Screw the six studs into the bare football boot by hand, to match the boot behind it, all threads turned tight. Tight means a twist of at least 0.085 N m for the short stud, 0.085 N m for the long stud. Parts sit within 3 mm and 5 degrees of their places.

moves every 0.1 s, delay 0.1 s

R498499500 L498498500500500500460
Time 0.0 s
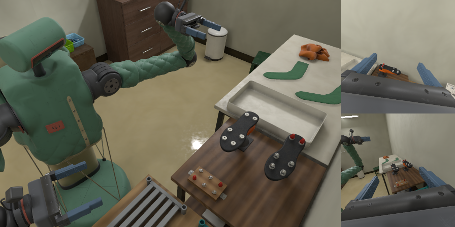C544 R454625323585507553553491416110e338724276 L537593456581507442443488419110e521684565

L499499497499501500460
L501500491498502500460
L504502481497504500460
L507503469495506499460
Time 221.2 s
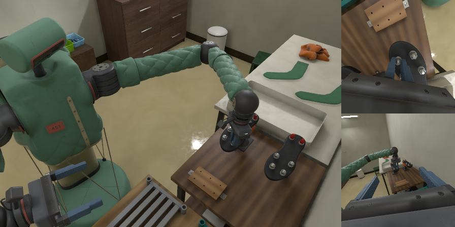C544 R454625323585507553553491416110e337723276 L564687404500600500488500599015e545653527

L498498500500555500500
L498498500500549500500e502501495
L498498500500542500500
L498498500500531500500
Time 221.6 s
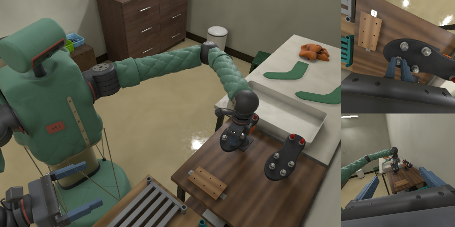C544 R454625323585507553553491416110e337723276 L564687404500600500561500579015e545654527

L498498500500518500500
L498498500500509500500
hold
hold
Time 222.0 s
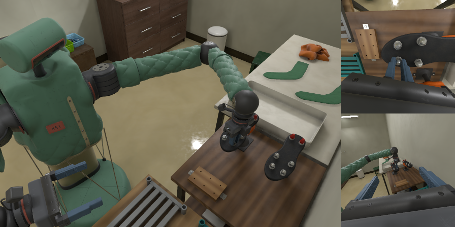C544 R454625323585507553553491416110e337723276 L564687404500600500583500556015e545654527

L498498501500494500510
L498498501500487500509
L498498500500476500500e502498494
L499498500500465500500
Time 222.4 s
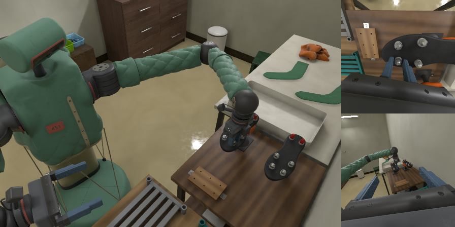C544 R454625323585507553553491416110e337723276 L564687404500600500580500560025e545654527

L499498500500454500500
L499498500500447500500e502499494
L499498500500444500500
L499498500500443500500
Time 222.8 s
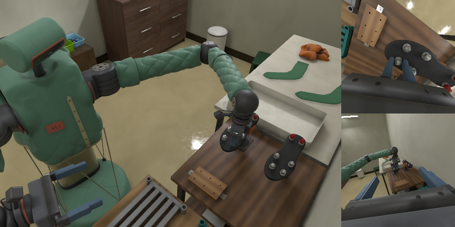C544 R454625323585507553553491416110e337723276 L564687404500600500529500596024e545653527

L498499500500444500500e501497497
L498498500499444500500
L499497500499443500500
L499498501500444500500
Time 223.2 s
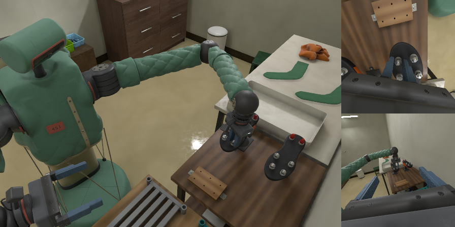C544 R454625323585507553553492416110e338724276 L564687404500600500450500587024e545652527

L498499501500443500500
L498498500500443500500e502497494
L499498500500443500500
L499498500500444500500
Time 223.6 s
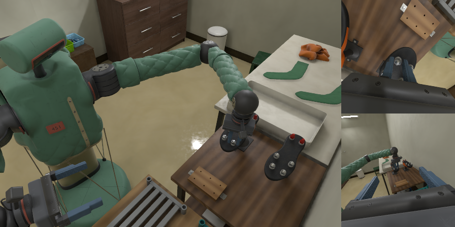C544 R454625323585507553553491416110e337723276 L564687404500600500403500523024e545652528

L498499500500444500500
L499498500500443500500e502498494
L499498500500444500500
L498498501500443500500
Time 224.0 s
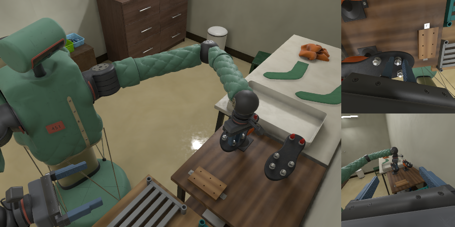C544 R454625323585507553553491416110e337723276 L564687404500600500416500446024e545652527

L498498501500444500500e501497497
L499498500500443500500
L499497500500443500500
L498498500500443500500
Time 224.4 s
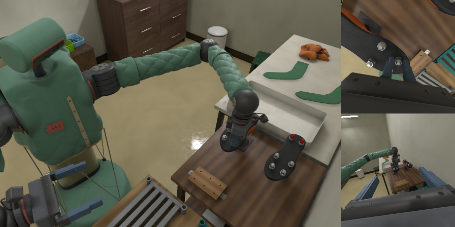C544 R454625323585507553553491416110e337723276 L564687404500600500482500402024e545651528

L499498500500444500500
L499499500500444500500e502498494
L499498500500449500500
L498498500500457500483
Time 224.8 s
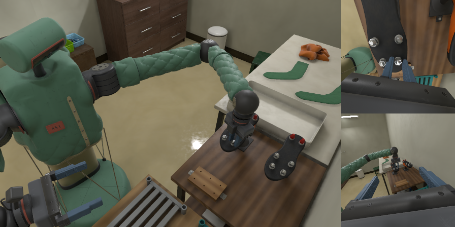C544 R454625323585507553553491416110e337723276 L564687404500600500550500413024e545651528

L498498500500470500500
L498498500500482500500
L499498500500496500500
L499498500500509500500
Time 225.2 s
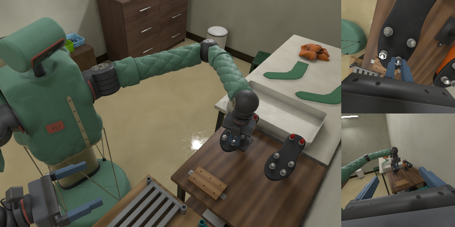C544 R454625323585507553553491416110e337723276 L564687404500600500588500452015e545651528

L499498500500524500500e502498494
L499498500500536500500
L499498500500546499500
L499498500500552499500
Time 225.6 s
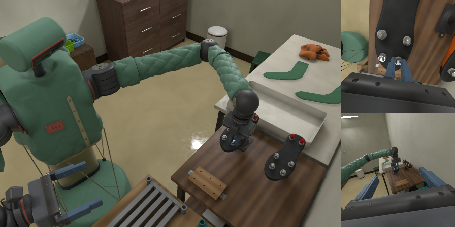C544 R454625323585507553553491416110e337723276 L564687404500600500571500430015e545651528

L499498500500557500500e502501495
L499498500500556500500
L499498500500557499500
L499498500500556499500e502500495
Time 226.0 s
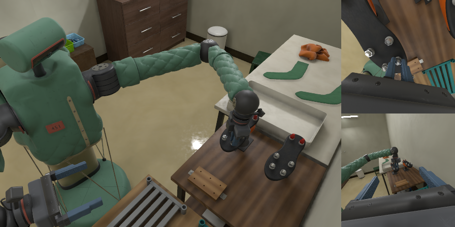C544 R454625323585507553553491416110e337723276 L564687404500600500501500400015e545651527

L499498500500556500500
L499498500500557500500
L499498500500557500500e501500497
L499498500499558500500
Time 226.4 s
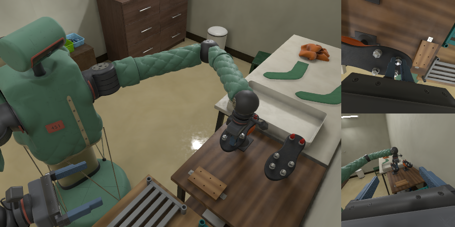C544 R454625323585507553553491416110e337723276 L564687404500600501429500430015e545652527

L499498500500557500500
L498498500500557499500
L498498500499557499500e502500494
L498498500500557500500
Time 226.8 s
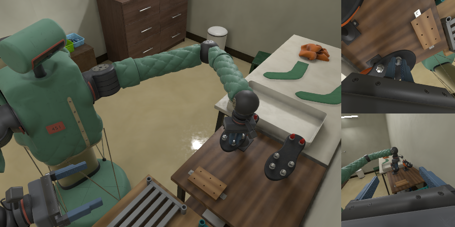C544 R454625323585507553553491416110e338723276 L564687404500600500400500505015e545652527

L498498500500557500500
L498498500500557500500
L498498500500557500500e502500494
L498498500500556500500
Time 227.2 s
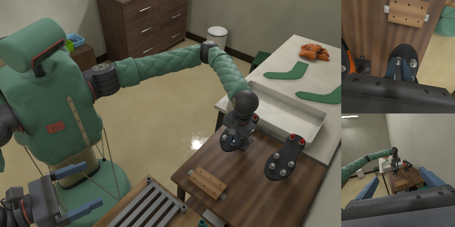C544 R454625323585507553553491416110e337723276 L564687404500600500428500569015e545653528

L498498500500550500500
L498498500500543500500
L498498500500530500500
L499498500500520500500e502498494
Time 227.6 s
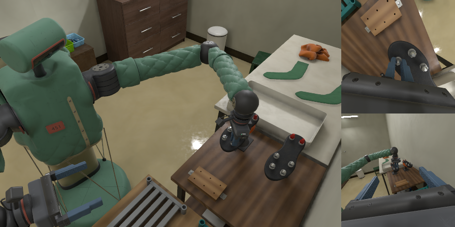C544 R454625323585507553553491416110e337723276 L564687404500600500501500600015e545653527

L499498500500510500500
hold
hold
hold
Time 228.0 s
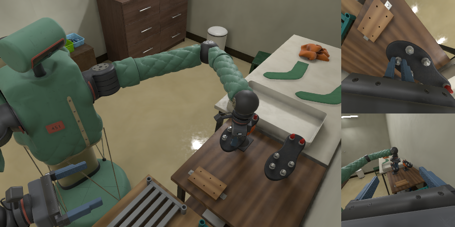C544 R454625323585507553553491416110e337723276 L564687404500600500519500598016e545653527

L499497500500500499511
L499496500
L499493500500501500500
L498489500
L498483500500500500500
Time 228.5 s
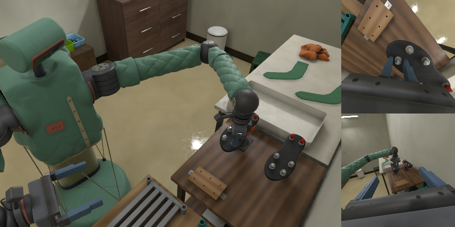C544 R454625323585507553553491416110e337723276 L564687404500600500519500598027e545653527

L498474501500498500540
L495463501500491500540
L489456502500485500522
L475456505500480500500
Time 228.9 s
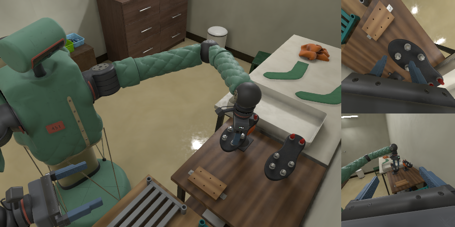C544 R454625323585507553553491416110e337723276 L564677404500600500514500599067e546651526

L462462509500477500500e499488498
L454471511500477500500e498490501
L454479511500479500500e498492502
L462487509500485500500e499495500
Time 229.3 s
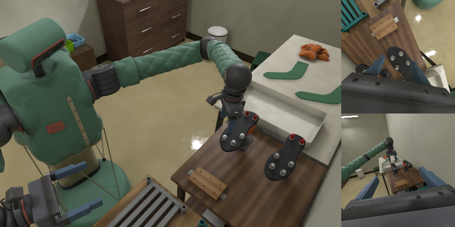C544 R454625323585507553553491416110e337723276 L553662407500600500487500599070e545646527

L472490506500490500500e500496499
L482494504
L489496503500498501500
L494497501
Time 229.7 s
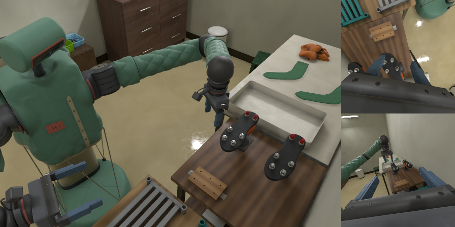C544 R454625323585507553553491416110e337723276 L538657410501600500468501595070e544644529

hold
L498498500
hold
hold
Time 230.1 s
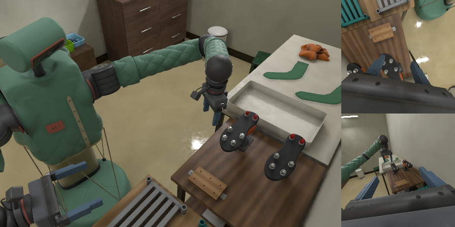C544 R454625323585507553553491416110e337723276 L537657410500600500467500595070e544644529

hold
hold
hold
hold
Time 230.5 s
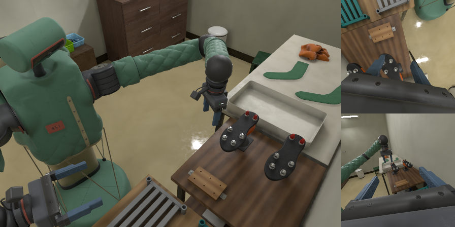C544 R454625323585507553553491416110e337723276 L537657410500600500467500595070e544644529

hold
hold
hold
hold
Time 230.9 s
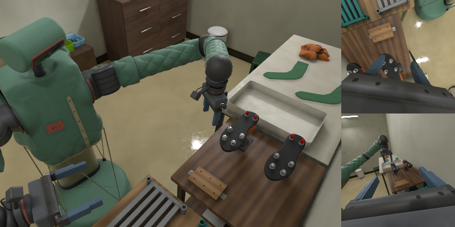C544 R454625323585507553553491416110e337723276 L537657410500600500467500595070e544644529

done
